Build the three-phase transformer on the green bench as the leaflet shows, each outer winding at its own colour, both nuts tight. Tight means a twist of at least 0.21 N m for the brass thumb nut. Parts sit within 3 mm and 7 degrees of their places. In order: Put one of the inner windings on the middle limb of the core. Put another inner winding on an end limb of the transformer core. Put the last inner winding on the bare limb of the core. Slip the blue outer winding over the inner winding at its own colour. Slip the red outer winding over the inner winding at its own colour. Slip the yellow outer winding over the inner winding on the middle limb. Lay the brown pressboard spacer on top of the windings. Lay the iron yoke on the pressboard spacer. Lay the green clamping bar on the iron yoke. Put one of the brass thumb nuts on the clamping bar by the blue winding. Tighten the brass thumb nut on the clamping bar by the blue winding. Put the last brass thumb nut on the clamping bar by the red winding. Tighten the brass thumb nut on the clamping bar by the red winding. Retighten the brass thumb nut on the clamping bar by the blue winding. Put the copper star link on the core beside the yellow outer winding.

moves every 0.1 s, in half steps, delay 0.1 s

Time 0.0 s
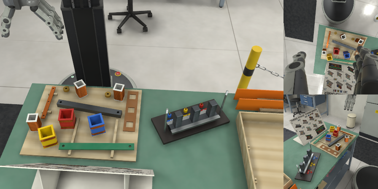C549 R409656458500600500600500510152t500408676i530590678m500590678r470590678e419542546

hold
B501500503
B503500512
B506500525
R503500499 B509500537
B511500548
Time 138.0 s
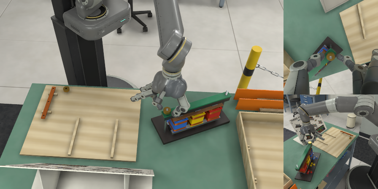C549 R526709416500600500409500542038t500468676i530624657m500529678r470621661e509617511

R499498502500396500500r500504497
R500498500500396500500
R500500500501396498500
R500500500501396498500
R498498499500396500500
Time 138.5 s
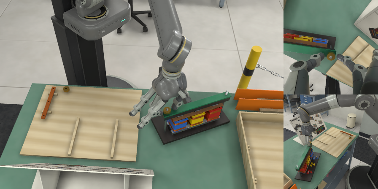C549 R526709416500600500416500445038t500468676i530624657m500529678r470624657e500611507

R500498500500396500500
R502500501500396500500
R500500500500396500500
R497500501500396500500
R500500500500396500500
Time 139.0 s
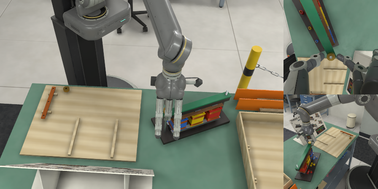C549 R526709416500600500512500401038t500468676i530625657m500529678r470624658e490608502

R500500500500396500500
R500500500500398500500
R498500499500398500500
R498500499500396500500
R500498500500396500500
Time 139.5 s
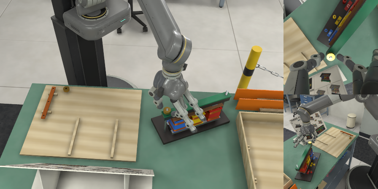C549 R526709416500600500586500449038t500468676i530625657m500529678r470624658e484607499

R500498500500396500500e485498491
R500500500500396500500
R502502501500398500500
R498500499500398500500
R498498499500396500500t500502500m500499500
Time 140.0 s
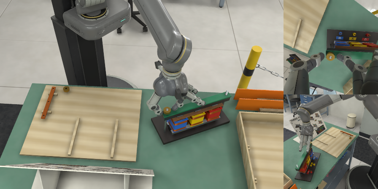C549 R526709416500600500589500545038t500468676i530625657m500529678r470624658e479606496

R500500500500396500500t500510500m500490500
R500500500500396500500t500506500m500496500
R500500500500404500500t500508498i500497503m500489497r500499501
R500500500500418500500t500504500i500501500m500497500r500501499
R500500500500450500500t500501500m500499500
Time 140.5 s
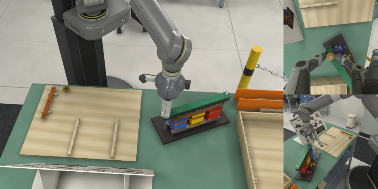C549 R526709416500600500513500599024t500475675i530624658m500522677r470624658e472607492

R500500500500482500500t500510497i500498501m500486495r500499501
Rt500519493i500494505m500472488r500495504
Rt500523490i500491507m500466484r500491507
R500500500500504500500i500493506r500492507
R500500500500528500500t500523490i500495504m500466484r500492506
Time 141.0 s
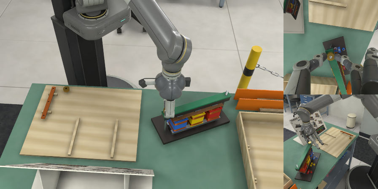C549 R526709416500600500499500600020t500477675i530612668m500520677r470616664e471607492

R500500500500560500500i500497502r500492505
R500500500500584500500r500492505
R500500500500598500500i500498501r500492505
R500500500500604500500r500492505
R500500500500604500500
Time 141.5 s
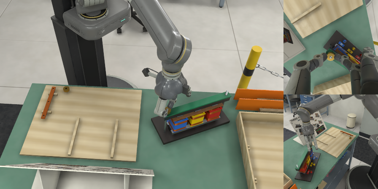C549 R526709416500600500564500577020t500477675i530605672m500520677r470605671e475607493

R500500500500604500500
R499500502500606500500
R499500502500606500500
R500500500502604501500
R500500500502604501500
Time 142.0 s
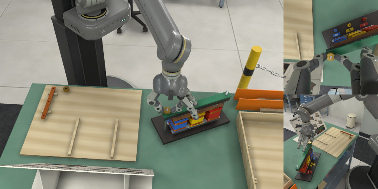C549 R526709416500600500597500477020t500477675i530603673m500520677r470601674e482606498

R500500500500604500500
R499500502499604502500
R499500502500604500500
R500500500500604500500
R500500500502604501500
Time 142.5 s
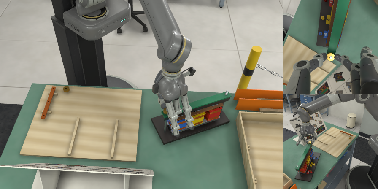C549 R526709416501600500542499409020t500478675i530603673m500520677r470600674e487607501

R500500500502604501500
R499500502500604500500
R499500502500604500500e533510518
R499500502500604500500
R499500502500604500500
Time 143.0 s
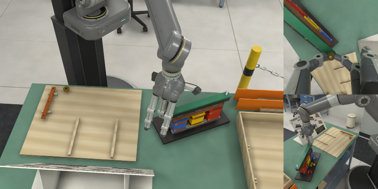C549 R526710416500600500437500422020t500478675i530603673m500520677r470600674e497610506

R499500502500604500500
R500500500502604501500
R500500500502604501500
R499500502500604500500
R499500502500604500500
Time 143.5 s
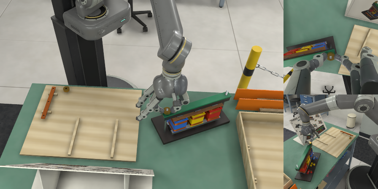C549 R526710416500600500401500512020t500477675i530603673m500520677r470600674e505614509

R499500502500604500500
R499500502500604500500t500519492i500505497m500471487r500499500
R500500500500596500500t500508498i500502499m500487496
R500500500500582500500t500499500i500499500m500501500r500501500
R502500501500550500500t500498500i500498501m500502500r500501500
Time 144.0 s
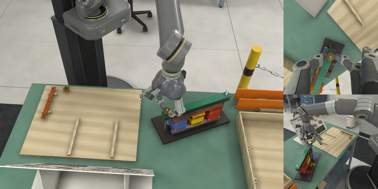C549 R526709416500600500445500583021t500477675i530605672m500521677r470599674e512620512

R500502500500518500500t500497500m500502500
Rt500497500m500503500
Rt500494500i500509494m500506500r500510494
Ri500514490r500513492
Ri500513491r500513492
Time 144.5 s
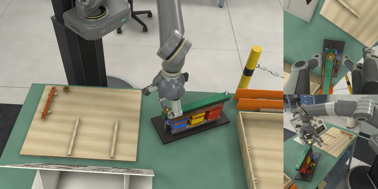C549 R526710416500600500458500591032t500471675i530607670m500526677r470605672e514622512

R500500500500480500500i500512490m500502501r500509493
R500500500500450500500i500509493r500506495
R500498500500424500500r500506495
R499498502500410500500
R500500500500404500500i500505496r500505496
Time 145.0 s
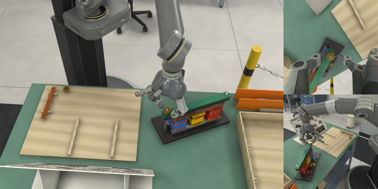C549 R526710416500600500423500564037t500469675i530621660m500529678r470615665e511619511

R500500500500402500500r500505496
R500500500500402500500r500505496
R499498502500400500500t500499501i500501499r500505496
R499500502500402500500r500505496
R500500500500402500500r500505495
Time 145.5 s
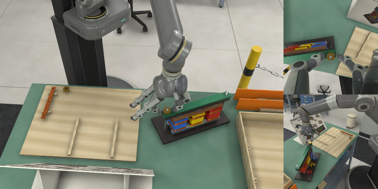C549 R526710416500600500406499466038t500468676i530625657m500529678r470621661e501612507

R500500500501402498500
R500500500501402498500r500504496
R498500499500402500500r500503497
R500500500500402500500t500502500m500499500r500504496
R500500500500402500500t500510500m500491500
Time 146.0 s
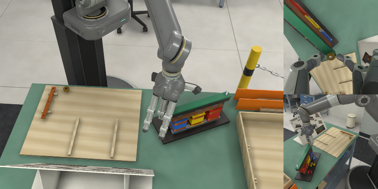C549 R526710416500600500474500403038t500468676i530625657m500529678r470620661e493608503

R500500500500404500500t500504499i500499501m500495499
R499498502500410500500t500512496i500495504m500482494r500502498
R500498500500420500500t500506500i500500499m500495500r500505495
R500500500500444500500t500504501i500501499m500502501
Rt500504499i500501499m500491497r500505495
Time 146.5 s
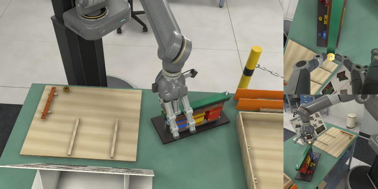C549 R526709416500600500550500413023t500476676i530623658m500523678r470618662e487607501

R500502500500496500500t500513494i500496504m500476490r500502499
Rt500521490i500493506m500464482r500498502
Ri500492506m500466483r500494504
R499500502500522500500t500522490i500492506m500465483r500492506
R499500502500552500500i500492506r500492506e520504510
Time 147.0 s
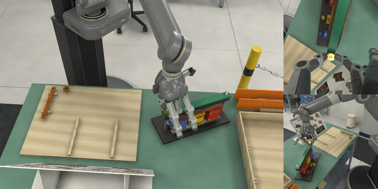C549 R526710416500600500546500411019t500478675i530615664m500520677r470613666e487607501

R500498500500578500500t500522491i500492505r500492505
R500498500500594500500i500492505r500494504
R500500500500600500500i500492505r500497502
R499500502500602500500i500492505r500496502
R499500502500602500500i500492505r500498501
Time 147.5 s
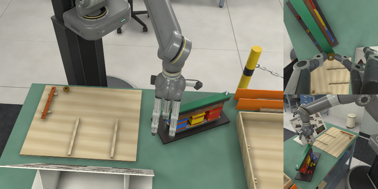C549 R526710416500600500470500404019t500478675i530605672m500520677r470606671e493608504

R499500502500602500500
R500500500500602500500r500497501
R499500502500602500500
R499500502500600500500
R499500502500602500500i500500499r500495502
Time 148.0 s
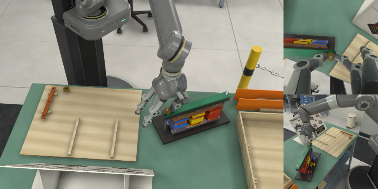C549 R526710416500600500404500472019t500478675i530598676m500520677r470601674e501612507

R499500502500602500500
R499500502500600500500t500521491m500467484r500495502
R499500502501594498500t500510496i500500501m500483494r500500501
R500500500500584500500t500500499i500500501m500500501r500503499
R500500500502558501500t500499500m500502500
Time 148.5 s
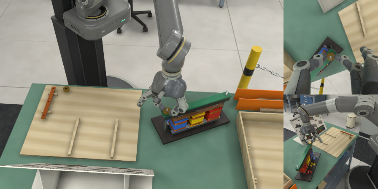C549 R526710416501600500421501562020t500477675i530598675m500520677r470597676e509617511

R502500501500524500500t500498500m500503500
Rt500497500m500503499
Rt500494500i500509495m500505500r500509495
Rt500493500i500518489m500505500r500516490
Rt500495501i500518488m500504501r500516490
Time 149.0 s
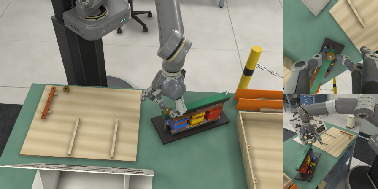C549 R526710416500600500434500575033t500471675i530606671m500527677r470607670e511619512

R498490499i500515489m500503501r500515489
R500476500r500511491
R486464508500498500500t500497500i500508493m500504500
R468458518500496500500m500503500r500504496
R450468528500488500500r500502498
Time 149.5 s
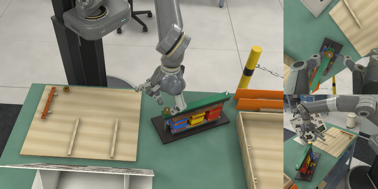C549 R523703418500600499432501574042t500467676i530623659m500531678r470623658e508614514

R436488535502474501500i500502498
R433504536502466501500e473460525
R438510532500464500500
R443514531500464500500r500501500
R447516528502466501500
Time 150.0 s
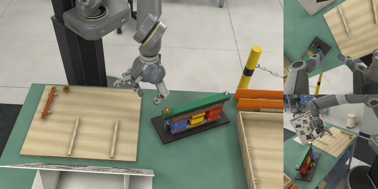C549 R507703426501600499415501553043t500466676i530624657m500532678r470624657e502604520

R450516528501466503500
R453516527501464503500
R454516525500464500500
R453516523500466500500
R456514522502466501500
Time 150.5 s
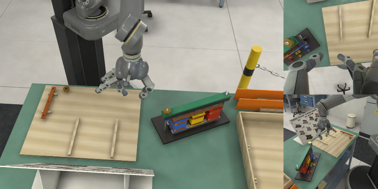C549 R494708434501600499402501521043t500466676i530625657m500532678r470625657e492596523

R457514523502466501500
R457514523499466502500
R457514523499464502500
R459514524500464500500
R459514521500466500500
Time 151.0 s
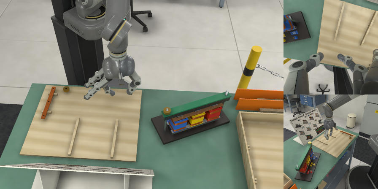C549 R482712440500600500401500486043t500466676i530625657m500532678r470625657e484591524

R459514521500466500500
R460514522502464501500
R459514521502464501500
R459514521500466500500
R457514523500466500500
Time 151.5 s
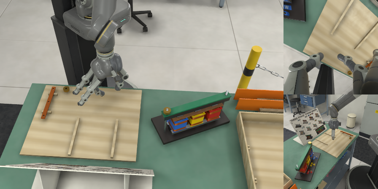C549 R469716447500600500413500451043t500466676i530625657m500532678r470625657e474587525

R460512522500466500500
R460514522500466500500
R459514521500464500500
R457514523500464500500
R457514523499466502500
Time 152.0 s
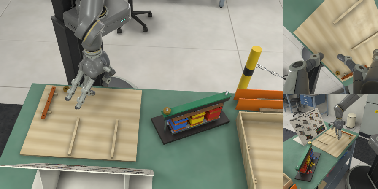C549 R458720453501600500435500424043t500466676i530625657m500532678r470625657e466585526

R457514523499466502500
R455516524502466501500
R452516524502466501500
R454516525500464500500
R453516527500464500500
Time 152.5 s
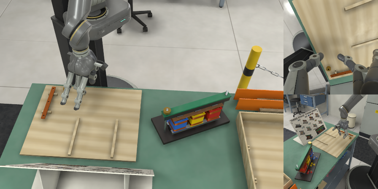C549 R446724459500600500461500408043t500466676i530625657m500532678r470625657e461584526

R450518528500466500500
R447520528500466500500
R444520529499466502500
R441524531499466502500
R441526531500466500500
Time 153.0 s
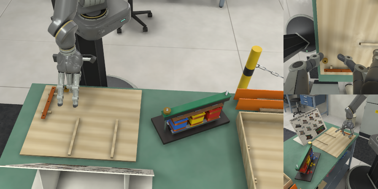C549 R430730468500600499498499400043t500466676i530625657m500532678r470625657e453583524

R444526529502476501500
R454526525502490501500
R468524518
R486520508499500502500
R496512502
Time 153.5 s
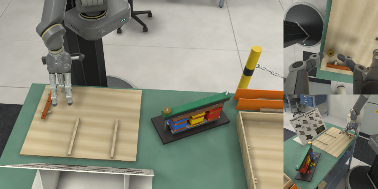C549 R420737473500600500509500400043t500466676i530625657m500532678r470625657e448585519

R499504502500500500500
hold
hold
hold
hold
R501512498
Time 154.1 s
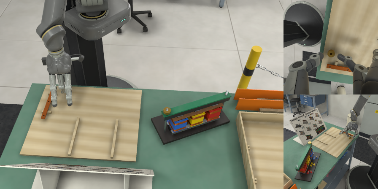C549 R419738473500600500509500400043t500466676i530625657m500532678r470625657e448585518

R500522496t500504500m500496500
R500524496t500512500m500488500
R499518497t500512500m500488500
R500510500t500505500m500497500
R500502500t500506498i500498502m500491497r500498501
